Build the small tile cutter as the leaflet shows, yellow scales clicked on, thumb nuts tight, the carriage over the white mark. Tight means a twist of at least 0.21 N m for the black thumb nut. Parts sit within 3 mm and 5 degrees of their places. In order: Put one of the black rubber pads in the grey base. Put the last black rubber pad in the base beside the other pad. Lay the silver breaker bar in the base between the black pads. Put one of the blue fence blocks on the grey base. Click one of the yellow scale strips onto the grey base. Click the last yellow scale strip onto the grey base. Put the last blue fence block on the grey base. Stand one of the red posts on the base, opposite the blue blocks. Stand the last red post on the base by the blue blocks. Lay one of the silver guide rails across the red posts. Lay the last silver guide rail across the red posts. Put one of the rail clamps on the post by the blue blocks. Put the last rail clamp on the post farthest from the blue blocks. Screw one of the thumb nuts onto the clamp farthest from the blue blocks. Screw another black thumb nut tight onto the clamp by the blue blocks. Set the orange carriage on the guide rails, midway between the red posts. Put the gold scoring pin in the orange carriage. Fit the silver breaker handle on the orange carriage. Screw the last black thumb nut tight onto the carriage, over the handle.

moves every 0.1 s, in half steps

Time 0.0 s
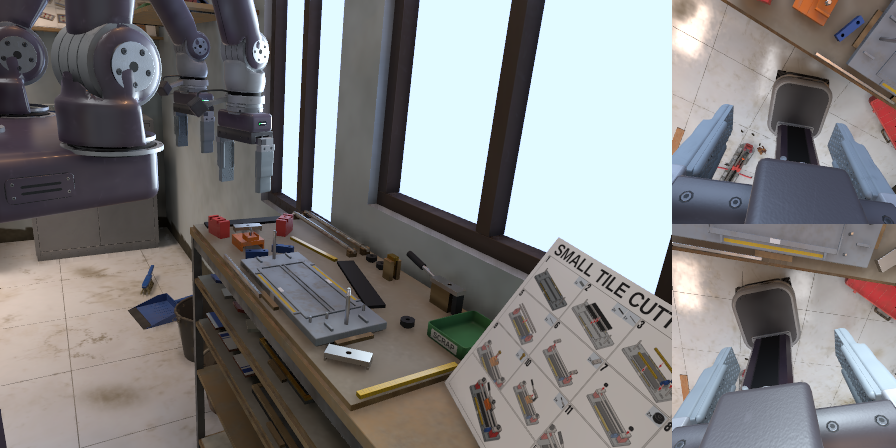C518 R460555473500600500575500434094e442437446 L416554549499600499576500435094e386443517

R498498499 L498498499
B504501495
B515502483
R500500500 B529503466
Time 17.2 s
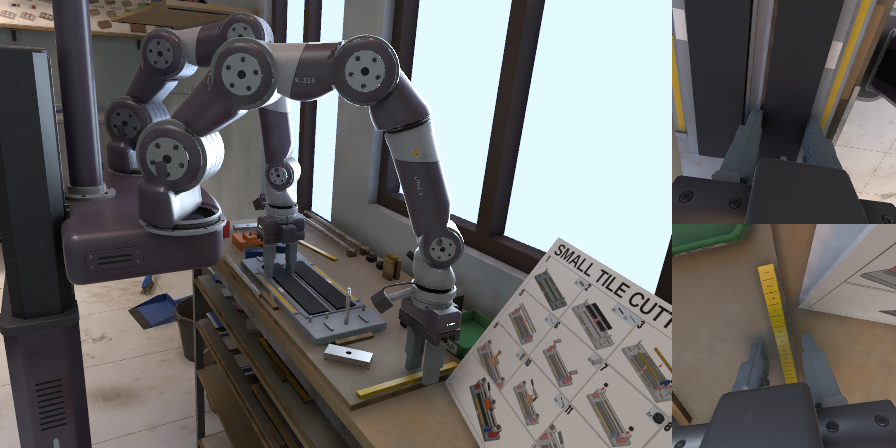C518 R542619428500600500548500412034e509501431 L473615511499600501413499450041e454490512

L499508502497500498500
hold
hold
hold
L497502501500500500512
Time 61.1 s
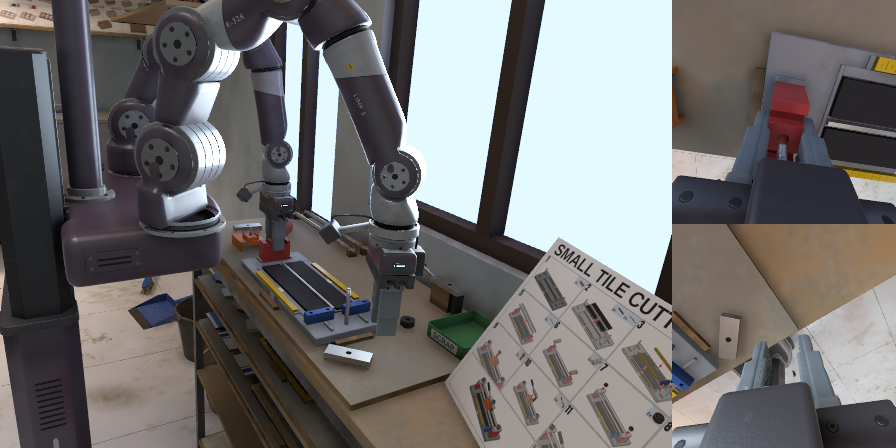C518 R522591414500600501512501401028e485477425 L467609537499600500550500413029e448485532

hold
hold
hold
L497502501500500500517
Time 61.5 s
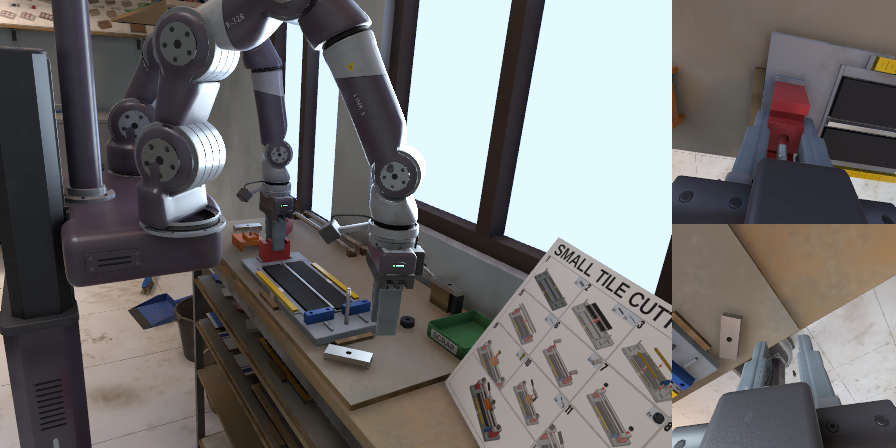C518 R522591414500600500512501401028e485477425 L467609537499600500550500413029e448485532

hold
hold
hold
L497486501
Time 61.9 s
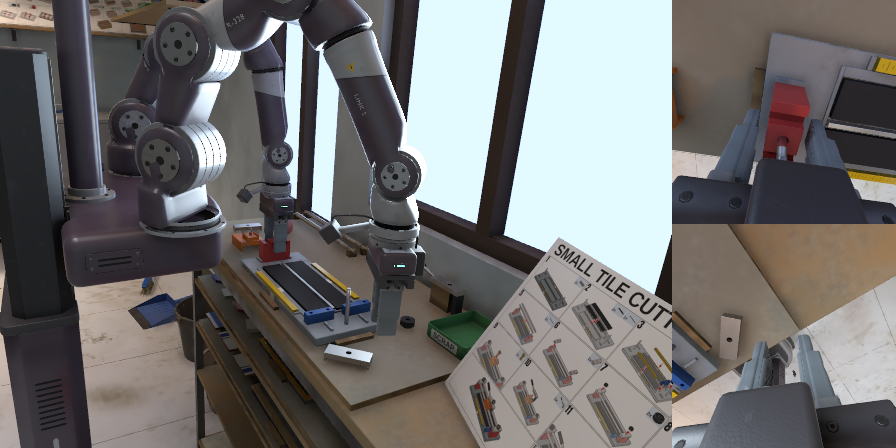C518 R523591414500600501512501401028e485477425 L467610537499600500550500413046e449485532

L497464501
L498444508501496498500
L495434520501492498500
L496436544503484499500
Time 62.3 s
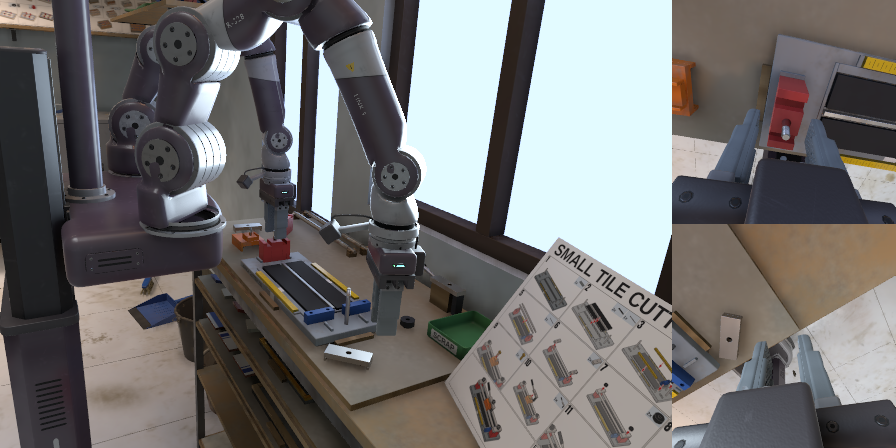C518 R522591414500600501512501401028e485477425 L467600539500600500552500415046e442477531

L497450570504474500500
L498466589505466498500
L498480597505464498500
L498490600505462498500
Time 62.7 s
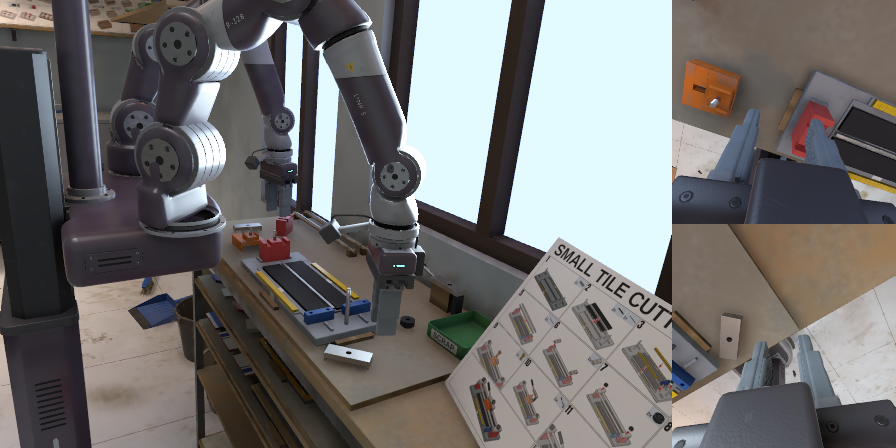C518 R522591414500600501512501401028e485477425 L467592555501600503569502428046e435474538

L497498599506462497500
L497502599508462498500
L497506599508464498500
L497508599507464495500
